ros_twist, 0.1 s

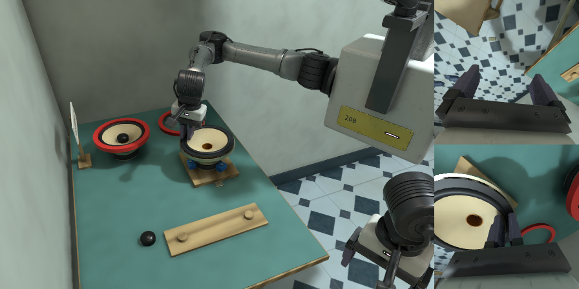R 439 -427 119, 8 -9 -99, 47 -87 12, 12. L 554 197 182, 0 0 -100, 0 -100 0, 94. Camera 966 202 688, -58 -55 -60, -69 72 0

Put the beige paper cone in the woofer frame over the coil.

right_twist: {linear: {x: 0.005, y: 0.007, z: -0.010}, angular: {x: -0.01, y: -0.13, z: 0.00}}
right_gripper: {position: 0.009}
left_twist: {linear: {x: 0.000, y: 0.000, z: 0.000}, angular: {x: 0.00, y: 0.00, z: 0.00}}
left_gripper: {position: 0.094}
